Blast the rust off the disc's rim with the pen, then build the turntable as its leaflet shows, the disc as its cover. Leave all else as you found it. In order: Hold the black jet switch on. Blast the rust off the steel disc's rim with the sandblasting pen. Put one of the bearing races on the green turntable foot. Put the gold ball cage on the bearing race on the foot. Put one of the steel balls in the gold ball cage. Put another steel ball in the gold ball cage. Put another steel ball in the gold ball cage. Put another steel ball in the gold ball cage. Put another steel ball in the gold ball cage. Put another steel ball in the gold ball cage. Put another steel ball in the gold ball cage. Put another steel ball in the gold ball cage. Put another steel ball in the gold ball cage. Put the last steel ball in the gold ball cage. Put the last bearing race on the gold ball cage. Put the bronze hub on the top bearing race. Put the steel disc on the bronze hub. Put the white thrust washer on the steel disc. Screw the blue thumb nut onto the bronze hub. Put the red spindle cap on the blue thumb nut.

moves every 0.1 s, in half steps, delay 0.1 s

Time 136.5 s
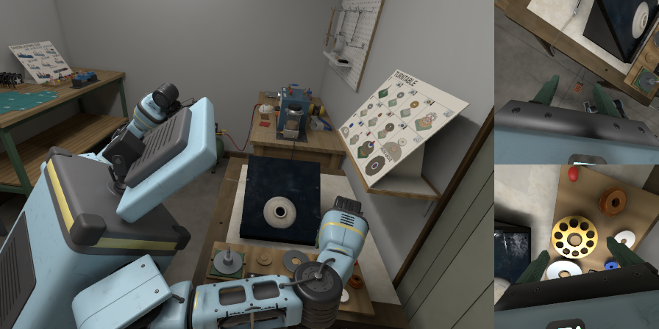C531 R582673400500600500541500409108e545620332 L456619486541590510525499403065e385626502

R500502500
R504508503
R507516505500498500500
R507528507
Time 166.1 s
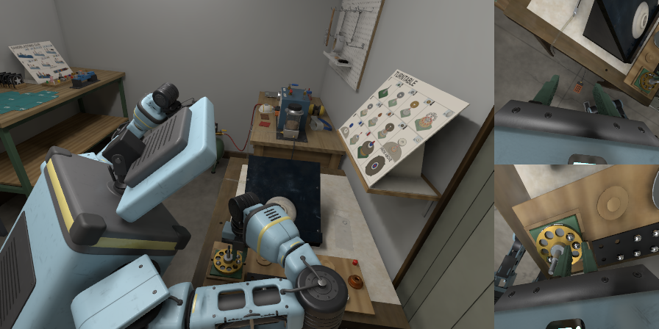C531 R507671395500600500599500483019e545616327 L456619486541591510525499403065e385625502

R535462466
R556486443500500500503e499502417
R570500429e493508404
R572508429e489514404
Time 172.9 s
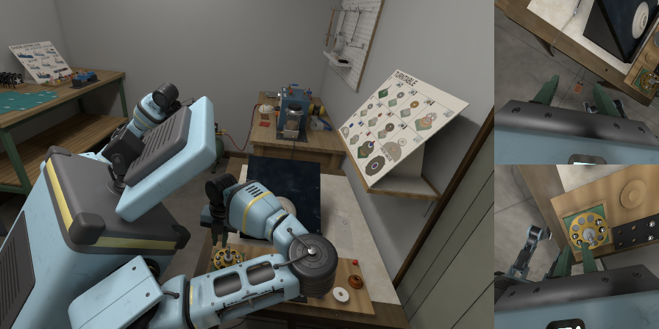C531 R491658397500600500598500481019e541606338 L456619486541590510525499403065e385625502

R567488481500530500500
R578500478500534500500e509508435
R580502476500536500503e504506436
R582500477500536500500
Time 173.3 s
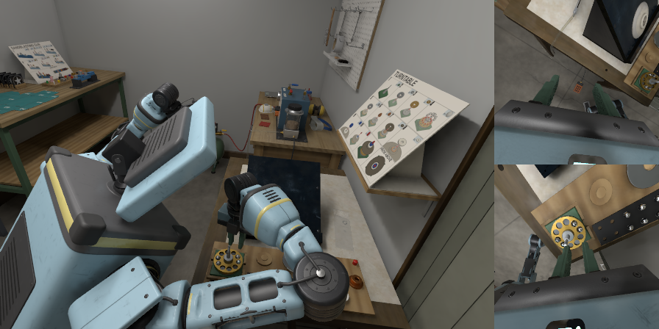C531 R506655393500600500592500460025e543605327 L456619486541591510525499403065e385625502

R582500477498536500500
R582504477498536500500
R582514477500534498500
R576540478500528498500
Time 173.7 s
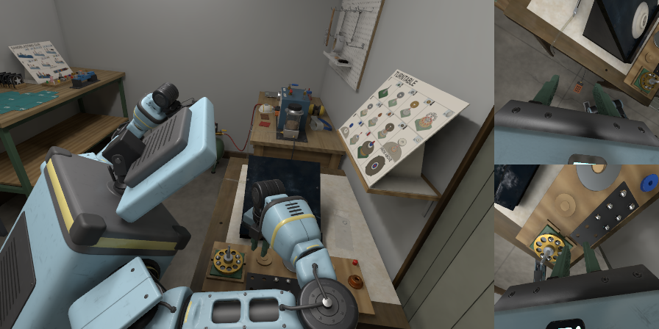C531 R523655388499600500578501437025e543608315 L456619486541590510525499403065e385625502

R563566480500518500503e500528468
R546574486500508500500
R531566492
R519548496
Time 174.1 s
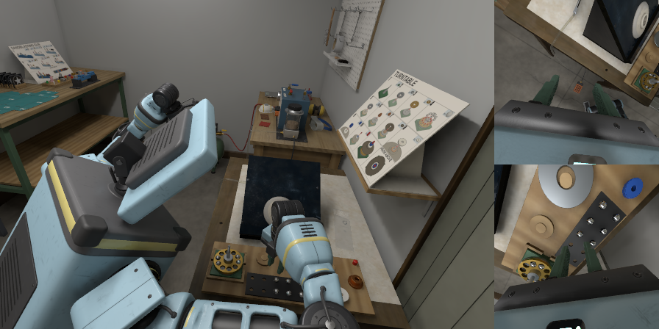C531 R536669384499600500570501429028e543614308 L456619486541590510525499403065e385626502

R510532497
R504514499
hold
hold
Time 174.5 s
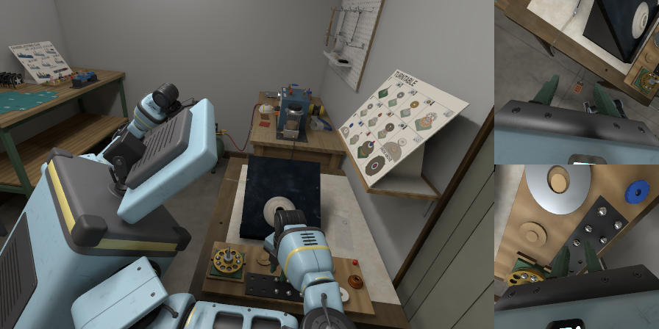C531 R538675384500600500570500429028e544618307 L456619486541590510525499403065e385626502

R500500500
hold
hold
hold
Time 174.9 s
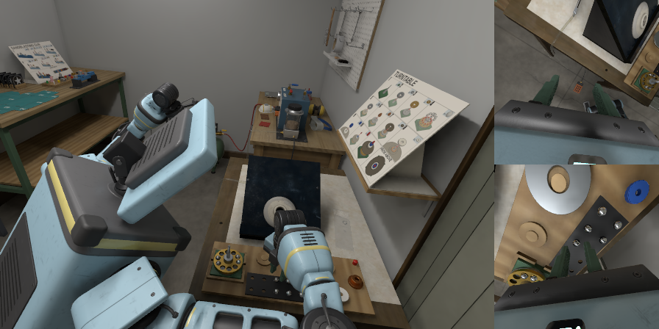C531 R538675384500600500570500429028e544618307 L456619486541590510525499403065e385626502

hold
hold
R500516500
R500530500498500500500
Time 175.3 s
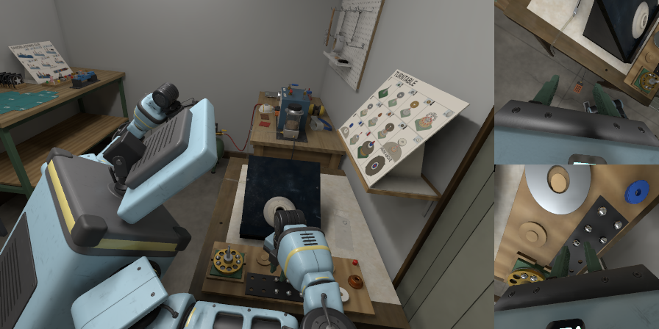C531 R538675384500600500570500429028e544618307 L456619486541590510525499403065e385626502

R500534500
R500528502
R500516500
R500506500
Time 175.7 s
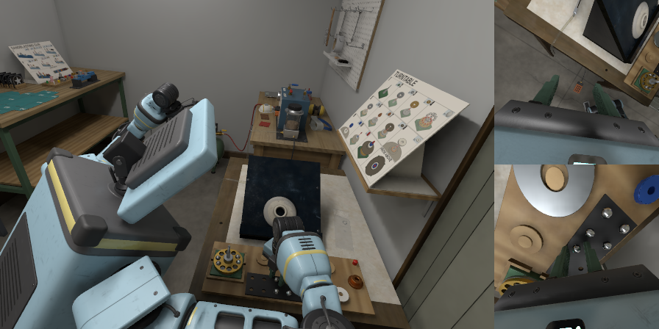C531 R538681384500600499570500429028e544621307 L456619486541591510525499403065e385626502

hold
R498500500500500500485
hold
hold
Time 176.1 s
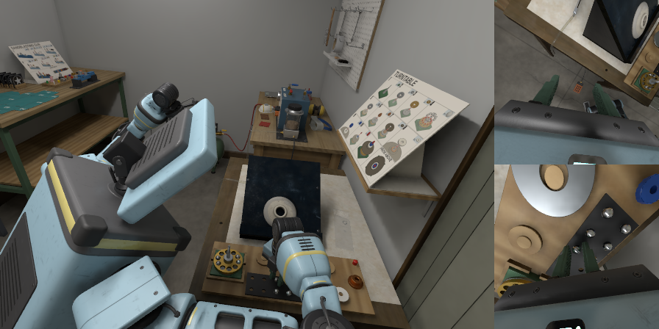C531 R538682384500600499570500429016e544621307 L456619486541590510525499403065e385626502

hold
R502496500
R502482500
R498462502
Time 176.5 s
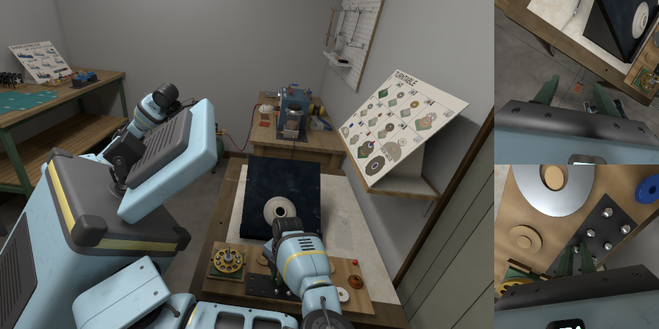C531 R538681384500600499570500429015e544621307 L456619486541590510525499403065e385626502

R485436504e498468502
R469422506e497462510
R438438512e498464518
R411468518
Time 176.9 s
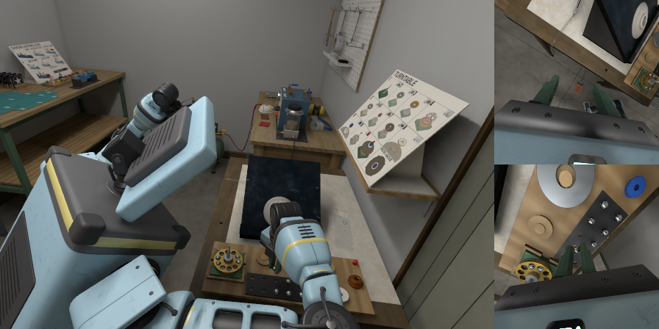C531 R533667385500600500570500429015e544615308 L456619486541590510525499403065e385625502

R396486520
R396496520
R409514516
R432526513
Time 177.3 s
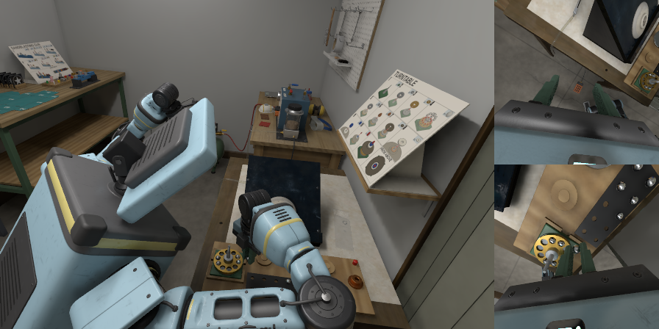C531 R511665389500600499570499429015e544611318 L456619486541590510525499403065e385626502

R463530507
R488528502
R498518500
R500506500
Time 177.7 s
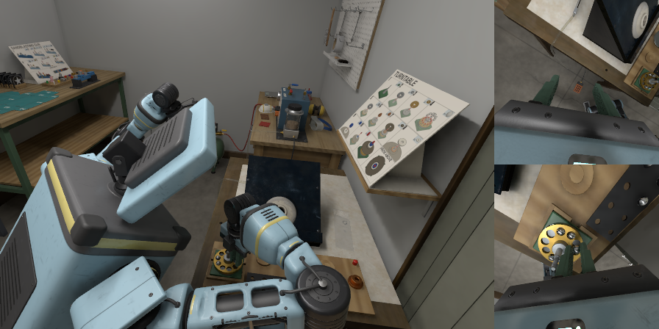C531 R504671390500600499570499429015e544612324 L456619486541591510525499403065e385626502

hold
hold
hold
hold
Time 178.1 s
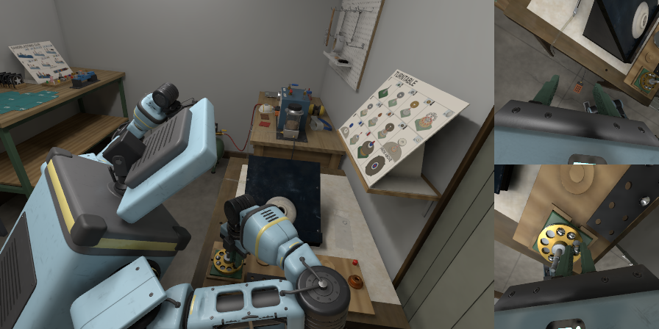C531 R504671390500600499570500429015e544613324 L456619486541590510525499403065e385626502

hold
hold
hold
R500510498502502500500
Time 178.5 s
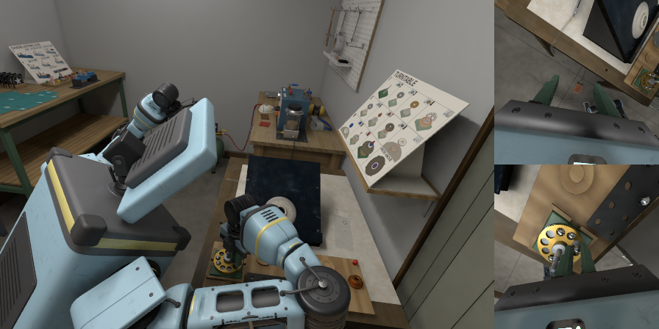C531 R504671390500600499570500429015e544613324 L456619486541590510525499403065e385626502

R500518498e501500494
R500522498e500504502
R500518500500500498504
R500512500
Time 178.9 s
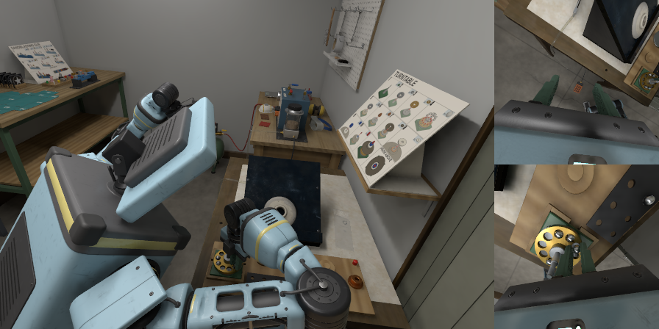C531 R504675390500600500569500428015e545613324 L456619486541590510525499403065e385625502

hold
R500486500
R502470500
R504452499
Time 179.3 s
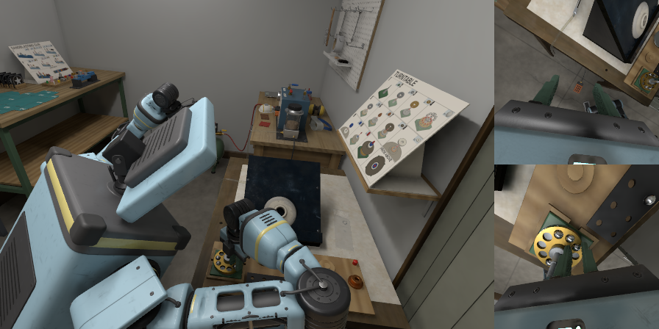C531 R504675390501600500569500428019e545614324 L456619486541591510525499403065e385625502

R513446494500500500503
R537460481
R563484468
R580496458e496514425
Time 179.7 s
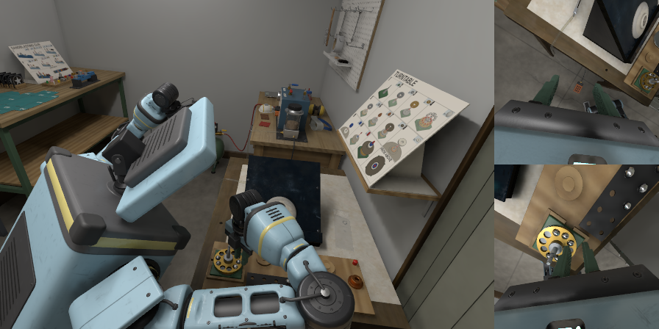C531 R510665387501600500569500428022e544610319 L456619486541590510525499403065e385625502

R589500453500500500504e492516420
R591504454e489518430
R584514457e488518440
R563534466498500500500
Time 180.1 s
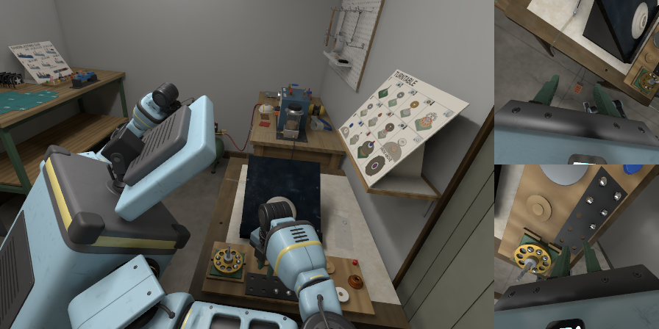C531 R529665378500600501569500428026e542614303 L456619486541590510525499403065e384625502

R541546479
R521540491
R506528497
R500514500
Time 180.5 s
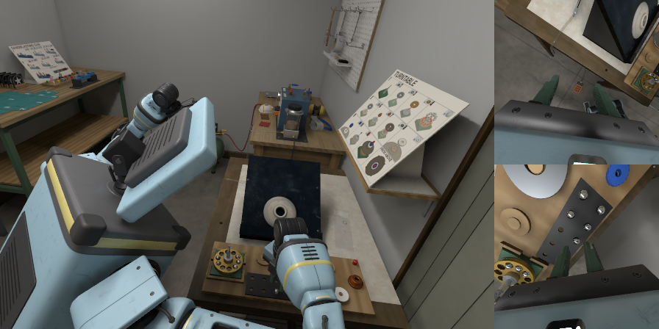C531 R537673374500600500570500428026e541619296 L456619486541590510525499403065e385625502

hold
hold
hold
hold
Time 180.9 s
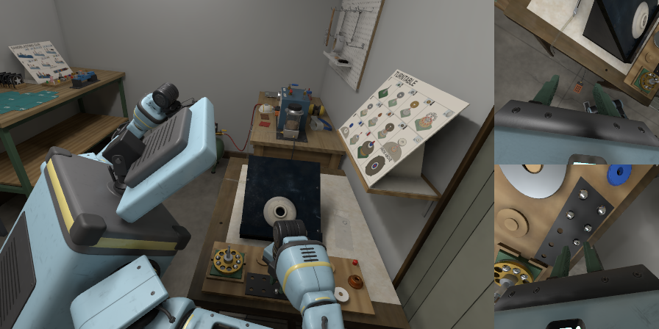C531 R537674374500600500569500428026e541619296 L456619486541590510525499403065e385625502

hold
hold
hold
R500516500
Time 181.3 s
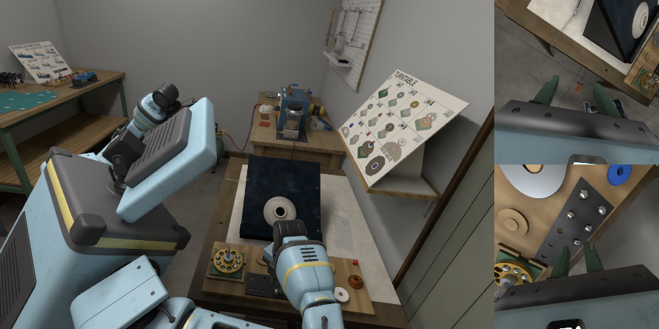C531 R537674374500600500569500428026e541619296 L456619486541590510525499403065e385625502

R500532502500498502500
R500536502
R502528500
R500518500
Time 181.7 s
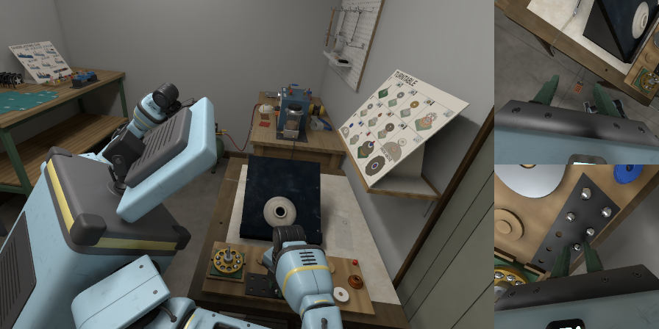C531 R537680374500600500570500429026e542621297 L456619486541591510525499403065e385625502

hold
hold
R500500500500500500487
hold
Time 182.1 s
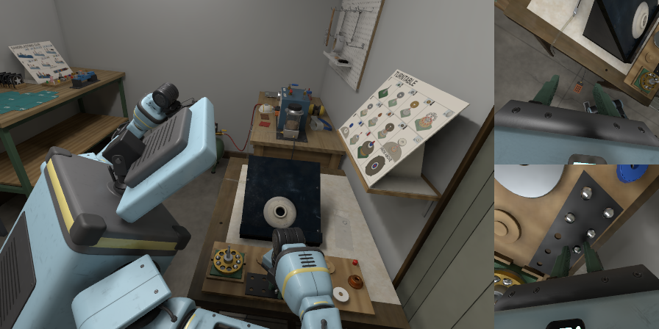C531 R537682374500600500570500429023e542622297 L456619486541590510525499403065e385625502

hold
hold
R498496500
R496482501
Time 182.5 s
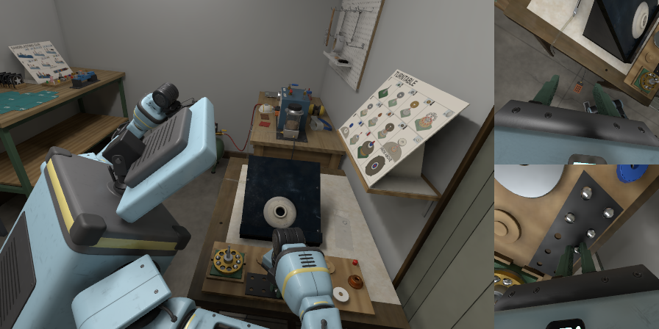C531 R537682374500600500570500429015e542622297 L456619486541590510525499403065e385625502

R491464505e499478504
R484434512
R476410517
R464406526
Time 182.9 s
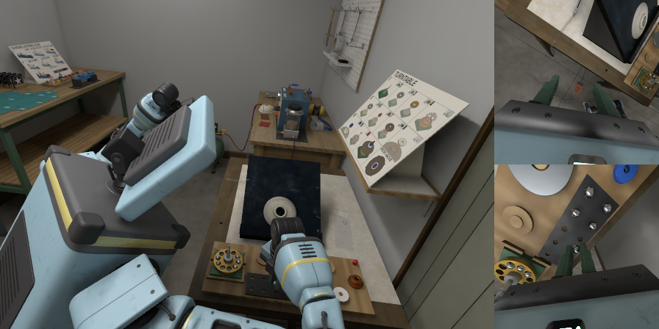C531 R534671376500600500570500429015e542618298 L456619486541590510525499403065e384625502

R453414534
R434440544e504458559
R416468553e502458577
R407488558e500466589
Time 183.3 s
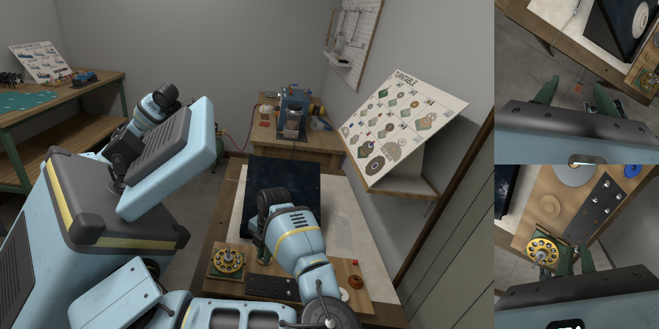C531 R522656384500600500570500429015e543610307 L456619486541591510525499403065e384625502

R407496560e498472591
R407500560
R411504559
R427518547
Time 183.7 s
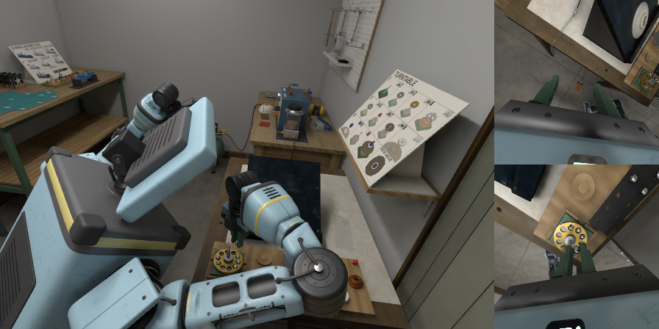C531 R502655396500600500570500429015e542603327 L456619486541591510525499403065e385625502

R447536533
R472558516e497518536
R491570505
R500558500
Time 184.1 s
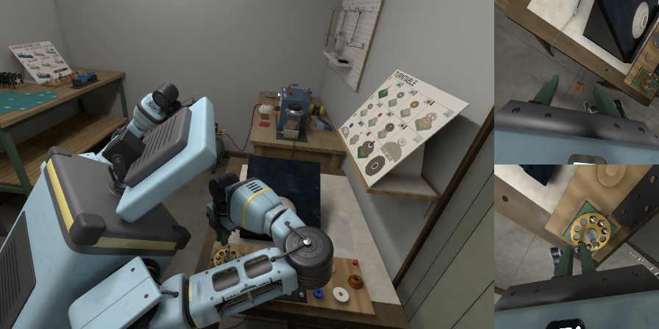C531 R492664402500600499570500429015e540604342 L456619486541591510525499403065e385625502

R500536500
R500516500
hold
hold
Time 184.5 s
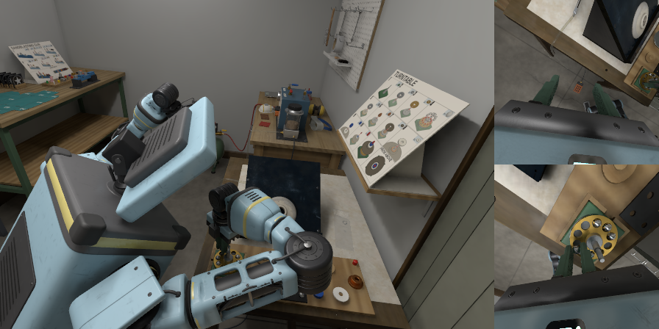C531 R492671402500600500570500429015e541609343 L456619486541590510525499403065e385625502

hold
hold
hold
hold
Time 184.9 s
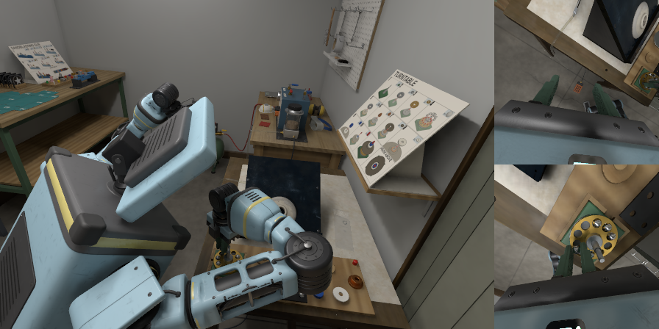C531 R492671402499600500570500429015e541609342 L456619486541590510525499403065e385625502

hold
R500502500
R500510500
R500520500500500498500
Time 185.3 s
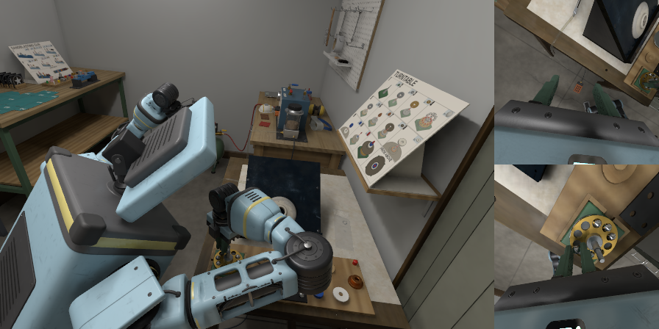C531 R492671402500600500570500429015e541609342 L456619486541590510525499403065e385625502

R500522500
R500520500500500500504
R498512498
R500504498
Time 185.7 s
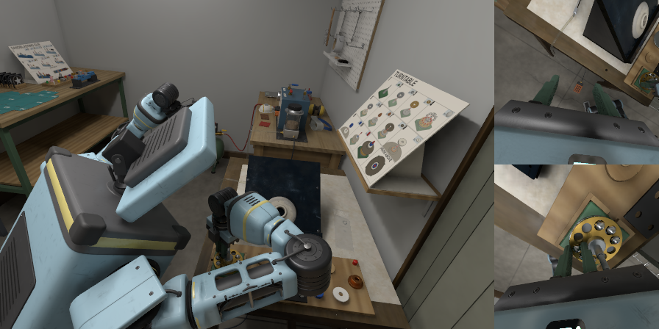C531 R492675403500600500570500429018e541611343 L456619486541590510525499403065e385625502

hold
R502500498
R502486498
R502466498
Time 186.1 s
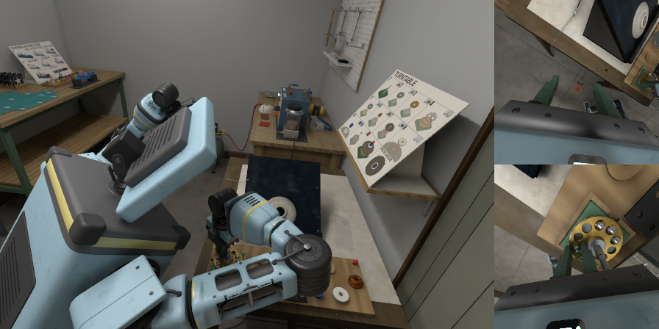C531 R492676402500600500570500429018e541611343 L456619486541590510525499403065e385625502

R502436500e493460491
R502414498500502498500
R513418496500506500500
R528436490500510500503
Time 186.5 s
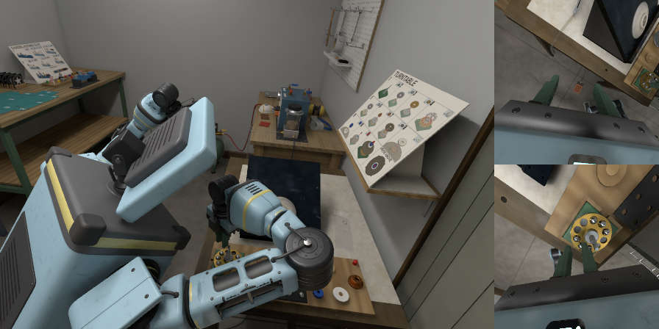C531 R492661402500600501569500428019e540604341 L456619486541590510525499403065e385625502

R555464481500520500500
R576488474498530500504
R589500467498534500500e512510429
R593502466500536500506e508510426
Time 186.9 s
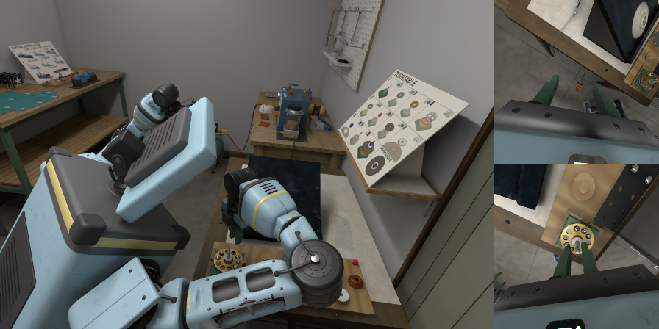C531 R505655398500600500556500417019e541602331 L456619486541590510525499403065e385625502

R595500466500538500500
R595502466500538500500
R595506466500536498500
R593514466500534498500
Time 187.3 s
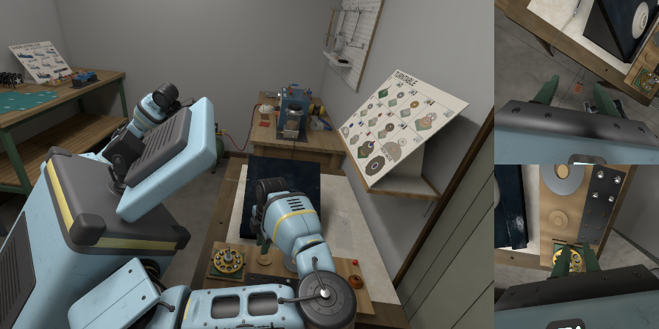C531 R526655390499600500531500405025e543606316 L456619486541590510525499403065e385625502

R583538469498526500500
R570564475498516500503e502528472
R551574483e501524478
R534568486500502498500e502526484
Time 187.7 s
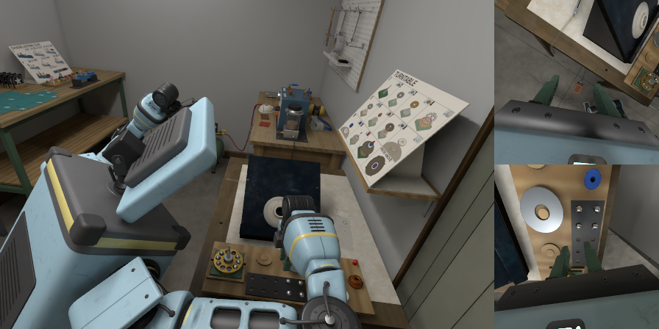C531 R541663385499600500515500401028e543611308 L456619486541590510525499403065e385625502

R521548491
R513530496
R506516499
hold
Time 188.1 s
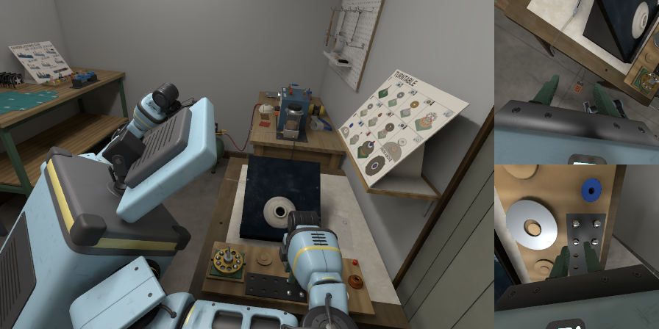C531 R547674383500600500514500401028e543616306 L456619486541590510525499403065e385625502

hold
hold
hold
hold
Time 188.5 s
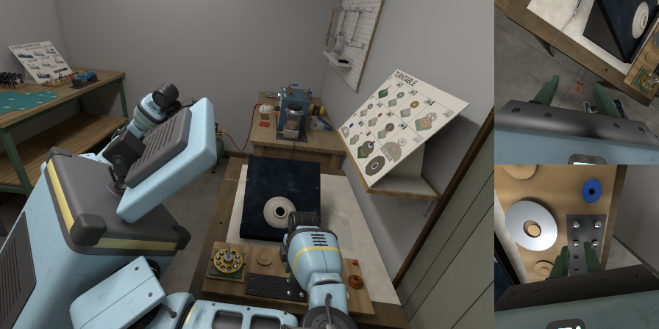C531 R547675383500600500514500401028e543616306 L456619486541590510525499403065e385625502

hold
hold
hold
hold
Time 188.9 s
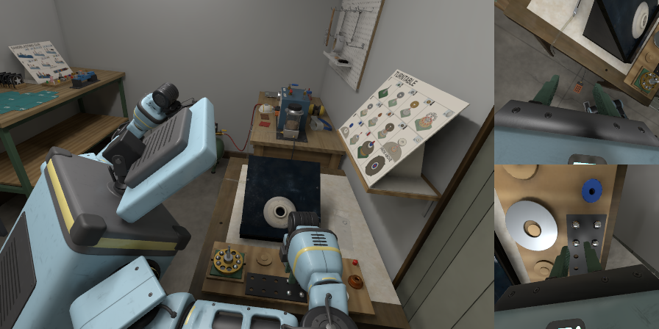C531 R547675383500600500514500401028e543616306 L456619486541590510525499403065e385625502

R500516500
R500532502
R498536502
R500530500
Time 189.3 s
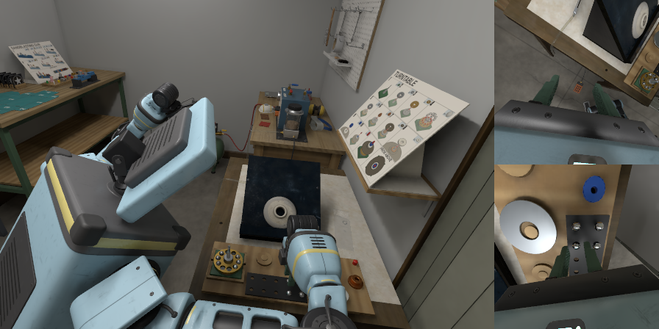C531 R547678383500600500514500401028e544617306 L456619486541590510525499403065e385625502

R500516500
hold
hold
R500500500500500500485
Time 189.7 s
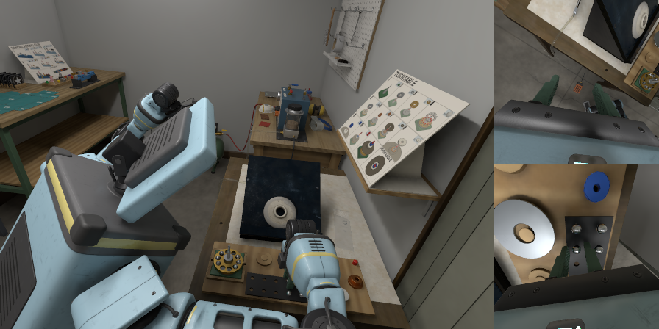C531 R547682383500600500514500401028e544619306 L456619486541590510525499403065e385625502

hold
hold
hold
R498498500
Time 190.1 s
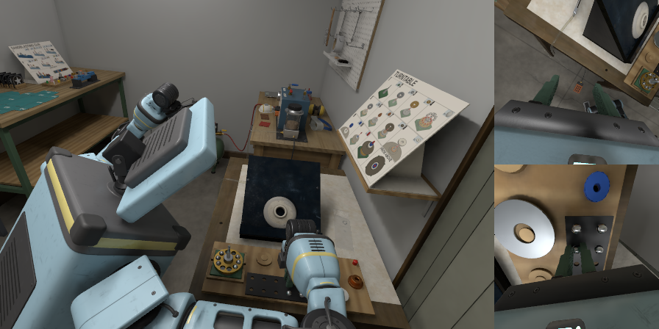C531 R547682383500600500514500401015e544619306 L456619486541590510525499403065e385625502

R496484499
R490466501
R479440503
R467420506e496464503
